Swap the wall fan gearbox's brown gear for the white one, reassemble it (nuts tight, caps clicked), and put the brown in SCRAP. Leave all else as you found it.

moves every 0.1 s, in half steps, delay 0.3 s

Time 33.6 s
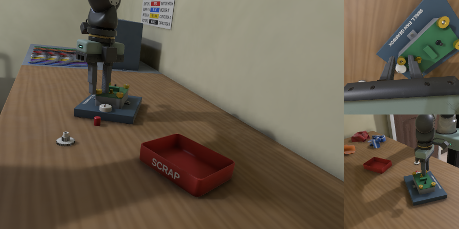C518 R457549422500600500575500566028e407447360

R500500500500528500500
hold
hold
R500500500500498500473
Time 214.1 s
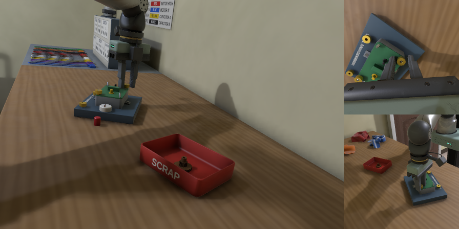C518 R471549448500600500570500571027e417482375

R500500500500386500500
R500500500500384500500
R500500500500384500500
R500500500500384500500
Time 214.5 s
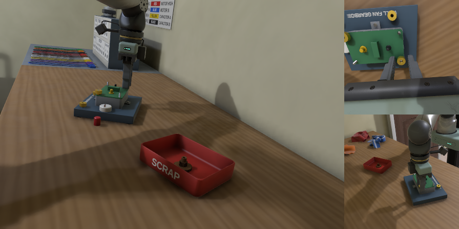C518 R471549448500600500488500599027e419482374

R500500500500384500500
R500500500500384500500
R501502498500384500500
R500500500500386500500
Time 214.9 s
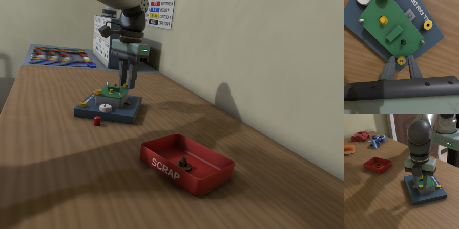C518 R471549448500600500415500552027e420482373

R497500501501386498500
R500500500501384498500
R501498498500384500500
R500500500500386500500
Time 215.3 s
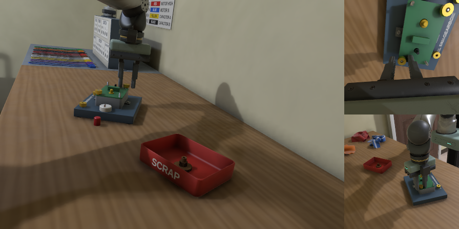C518 R471549448500600500406500466027e422483372

R499502502500386500500
R500500500500392500500
R500502500500434500500
R500498500500478500500
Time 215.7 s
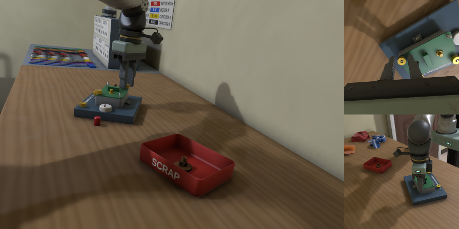C518 R471549448500600500468500405027e423482371

R500500500
hold
R500500500500502500473
hold
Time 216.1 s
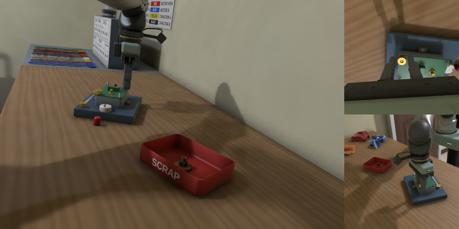C518 R471549448500600500519500402027e424484371

hold
hold
R500500500500508500500
R499500502500548500500
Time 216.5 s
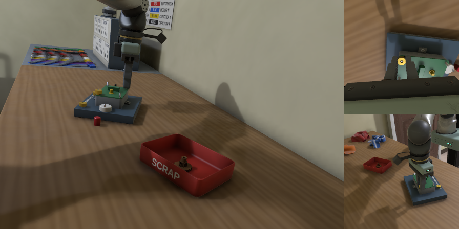C518 R471549448500600500519500402016e424484371

R499500502500592500500
R499500502500612500500
R500500500500616500500
R500500500500616500500
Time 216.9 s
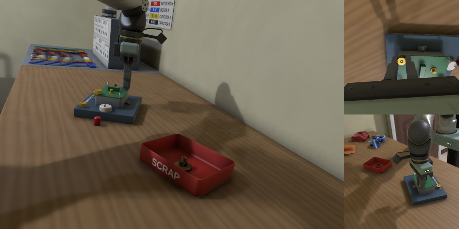C518 R471549448500600500502500400016e423484371

R499500502500616500500
R499500502498616499500
R500500500500616500500
R500500500500616500500
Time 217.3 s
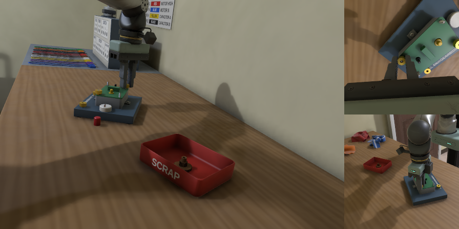C518 R471549448500600500425500434016e422483372

R500500500500616500500
R499500502500616500500
R500500500500616500500
R500500500500616500500
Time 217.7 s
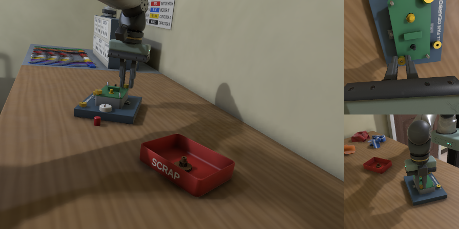C518 R471549448500600500402500518016e421482373

R500500500500616500500
R499500502500614500500
R499500502500614500500
R499500502500616500500
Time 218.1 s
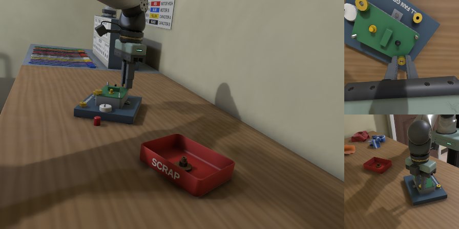C518 R471549448500600500454500589016e419482374

R499500502500616500500
R499500502500616500500
R499500502500614500500
R499500502500614500500
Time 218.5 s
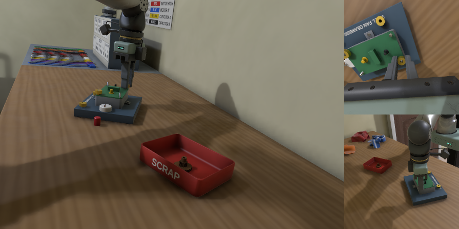C518 R471549448500600500540500592016e417482375

R499498502500608500511
R499498502500566500500
R501500498500514500500
R501502498500454500500
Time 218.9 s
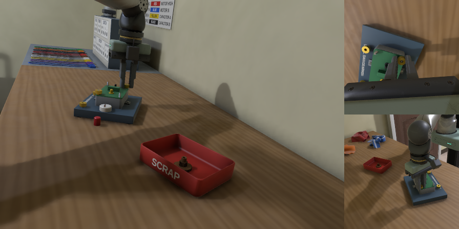C518 R471549448500600500596500526016e416483376

R500500500500406500500
R502500501500386500500
R502500501500384500500
R500500500500384500500
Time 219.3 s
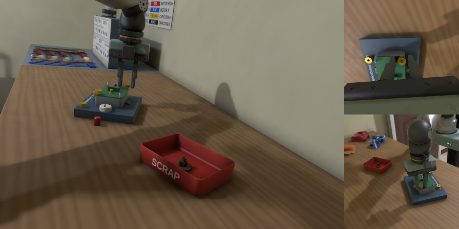C518 R471549448500600500599500513027e416482376

R498500499500384500500
R500500500500386500500
R500500500500386500500
R500500500500384500500
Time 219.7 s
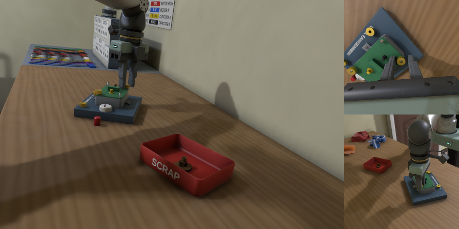C518 R471549448500600500552500585027e417483375

R500500500500384500500
R501500498500386500500
R501500498500384500500
R500500500500384500500
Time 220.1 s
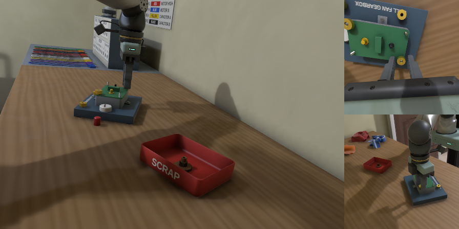C518 R471549448500600500466500594027e419482374

R499500502500384500500
R500500500500384500500
R500500500500386500500
R500500500500386500500
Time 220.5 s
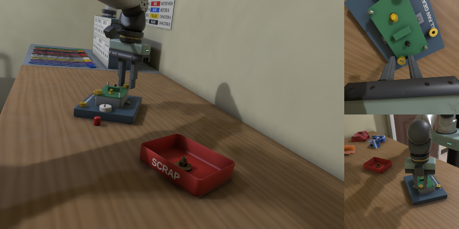C518 R471549448500600500405500532027e420482373

R500500500500384500500
R500502500500384500500
R500502500500386500500
R500500500500384500500
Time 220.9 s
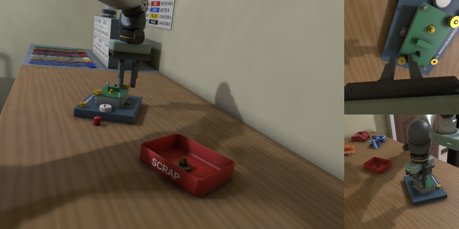C518 R471549448500600500416500446027e422483372

R500498500500392500500
R500500500500434500500
R500500500
hold
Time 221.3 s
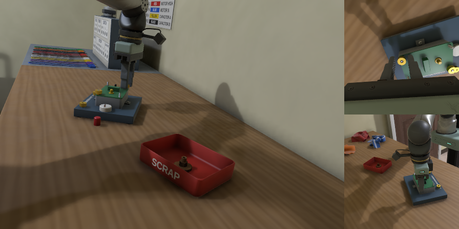C518 R471549448500600500490500401027e423484371

hold
R500500500500500500473
hold
hold
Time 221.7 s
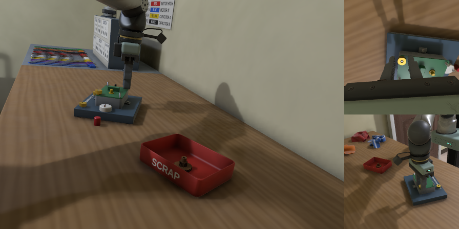C518 R471549448500600500519500402027e424484371

hold
R499500502500528500500
R499500502500574500500
R499500502501606498500
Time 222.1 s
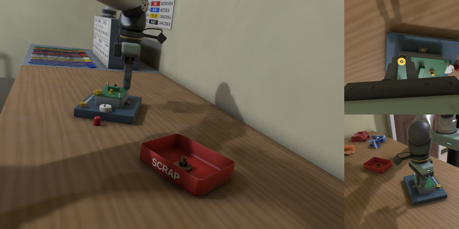C518 R471549448500600500519500402016e424484371

R499500502501614498500
R499500502500616500500
R499500502500616500500
R499498502500616500500
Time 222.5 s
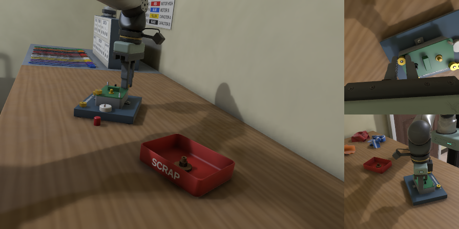C518 R471549448500600500460500408016e423483372

R499498502500616500500
R499498502500614500500
R499498502501616498500
R499498502501616498500
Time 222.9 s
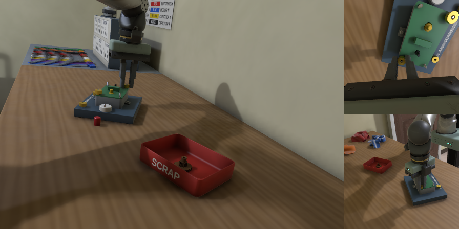C518 R471549448500600500403500474016e421483373

R499498502500616500500
R499498502500614500500
R499498502500614500500
R499498502501616498500
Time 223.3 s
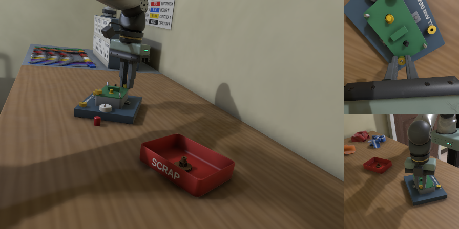C518 R471549448500600500420500560016e420482373

R499498502501616498500
R499498502500616500500
R499498502500616500500
R499498502500614500500
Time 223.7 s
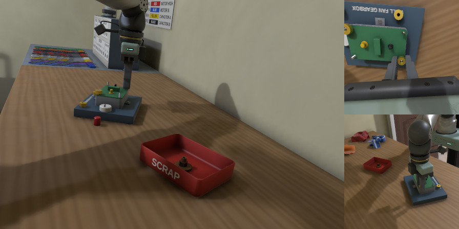C518 R471549448500600500496500600016e418482375

R500498500500616500500
R499498502500616500500
R499498502500614500500
R499498502500588500511
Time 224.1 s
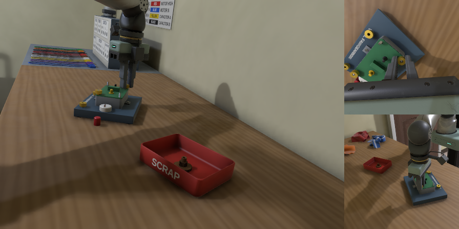C518 R471549448500600500576500565016e417483376

R500498500500542500500
hold
hold
R500502500500472500500
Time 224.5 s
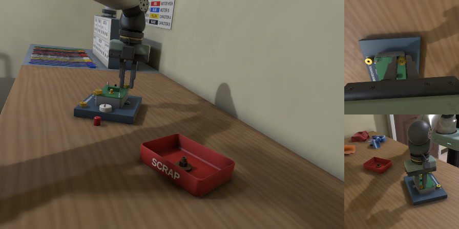C518 R471549448500600500600500498027e416483376

R500500500500426500500
R500500500500394500500
R500500500500386500500
R500500500500384500500
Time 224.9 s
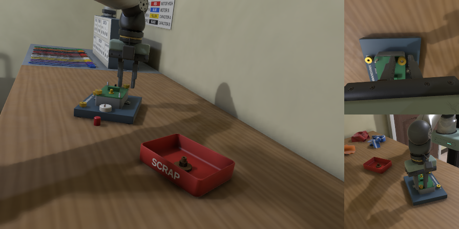C518 R471549448500600500599500514027e416483376

R500500500500384500500
R500500500500384500500
R501500498500384500500
R501500498500386500500
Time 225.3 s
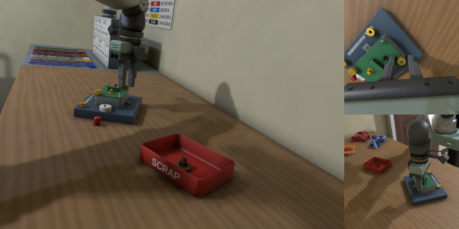C518 R471549448500600500552500585027e417483376

R500500500500386500500
R500500500500384500500
R500500500500384500500
R500500500500384500500
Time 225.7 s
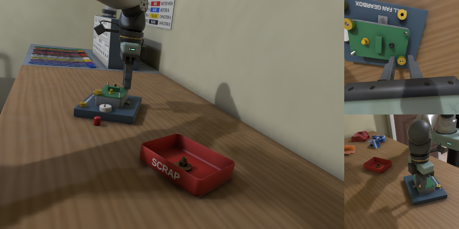C518 R471549448500600500466500594027e419482374

R500500500500386500500
R500500500500386500500
R500500500500384500500
R500500500500384500500
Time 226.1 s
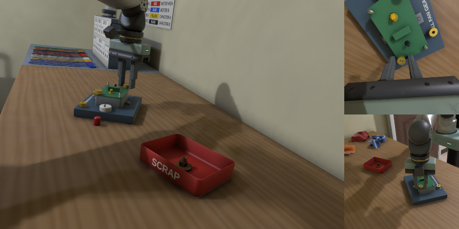C518 R471549448500600500405500532027e420482373

R500500500500384500500
R500500500500384500500
R500500500500386500500
R500500500500386500500
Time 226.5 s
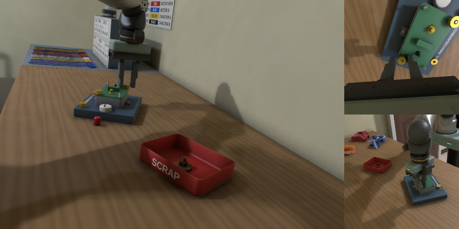C518 R471549448500600500416500446027e422483372

R500500500500384500500
R500500500500410500500
R500500500500458500500
hold
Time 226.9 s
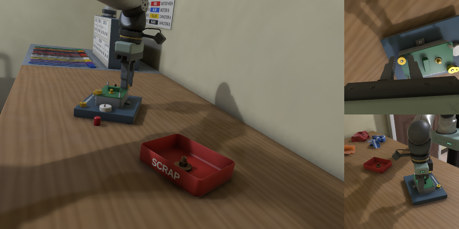C518 R471549448500600500489500401027e423484371

hold
R500500500500502500473
hold
hold
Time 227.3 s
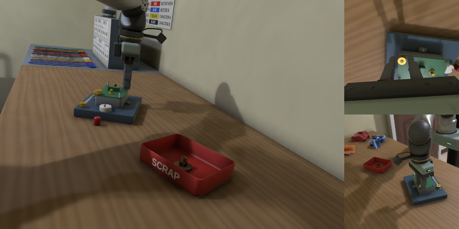C518 R471549448500600500519500402027e424484371

hold
R499500502503508499500
R499500502501548498500
R500500500500590500500
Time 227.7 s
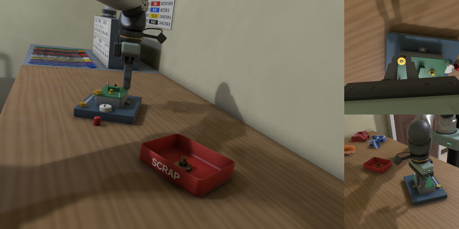C518 R471549448500600499519500402017e424484371

R499500502500610500500
R499500502500614500500
R499500502500612500500
R500500500500612500500
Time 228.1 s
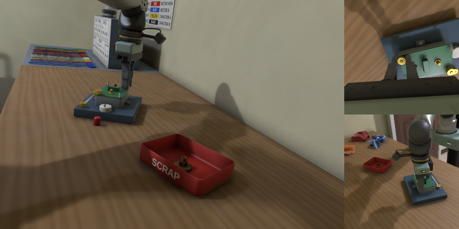C518 R471549448500600500472500404017e423483371

R500500500500614500500
R500500500500612500500
R499500502500612500500
R499500502500612500500
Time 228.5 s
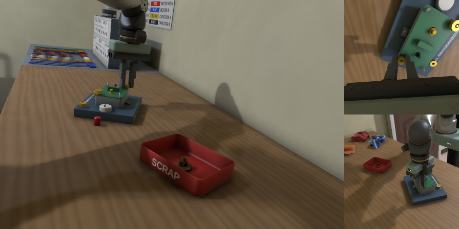C518 R471549448500600500413500451017e422483372

R500500500500614500500
R500500500500614500500
R500500500500612500500
R499500502500612500500
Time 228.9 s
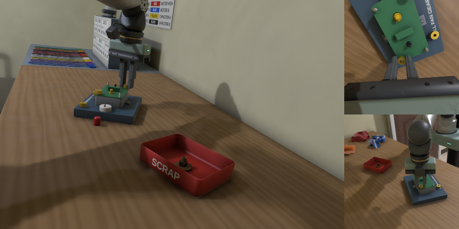C518 R471549448500600500411500545017e420483373

R499500502500612500500
R500500500501612498500
R499498502501614498500
R499498502500614500500
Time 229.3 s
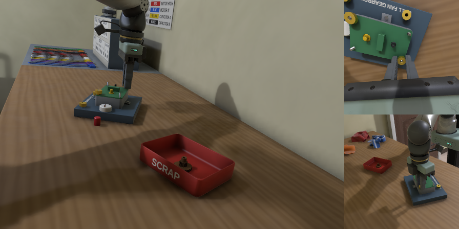C518 R471549448500600500478500597017e419483374

R499498502500612500500
R500498500500612500500
R500498500500614500500
R500498500500614500500
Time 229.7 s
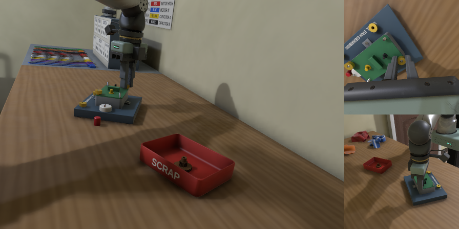C518 R471549448500600500561500580016e417482375

R500498500500614500500
R500498500500606500500
R500498500500566500500
R500498500500524500500
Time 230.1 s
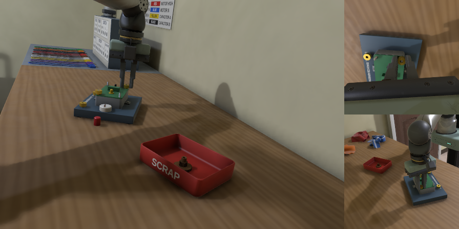C518 R471549448500600500600500505016e416483376

hold
hold
hold
hold
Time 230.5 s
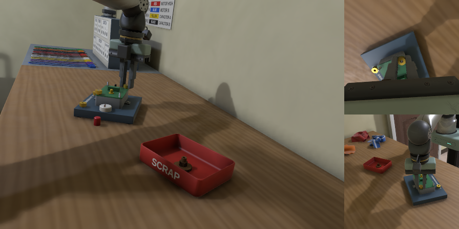C518 R471549448500600500594500467016e415484377

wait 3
R498498499500510500500
R498498499500520500500
R498498499500524500500
R500498500500524500500
R500498500500522500500
